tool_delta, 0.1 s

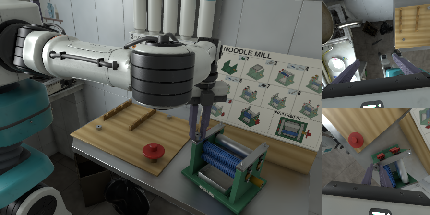R 121 404 583, 0 100 0, 98 0 19, 22. L -524 172 958, 0 100 0, 87 0 -49, 128. Base. Camera 578, 1 47 88, 100 -2 0

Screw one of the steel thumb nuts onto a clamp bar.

R500500503500500559478 L500500500 B500500500
